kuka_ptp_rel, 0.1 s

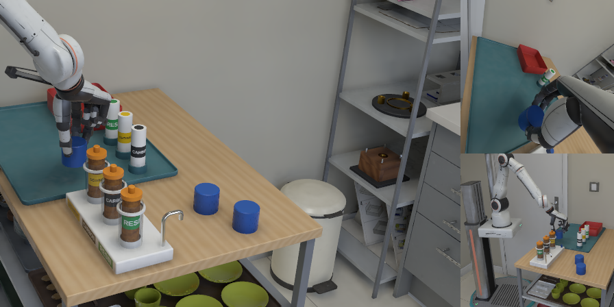R joints 18 11 129 55 35 -112, 540 -31 115, -1 1 -100, 85 52 -1, 50, tips 22 31 177, 34 102 178, 8 102 178, -14 61 79, -31 60 72. Torso joints 556. Base. Camera -385 -1318 915, 67 58 -46, 68 -73 8

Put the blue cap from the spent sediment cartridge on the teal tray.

PTP_REL {A1 -1.12, A2 1.46, A3 0.95, A4 8.40, A5 -2.82, A6 -4.25}
GRIP(34.9)
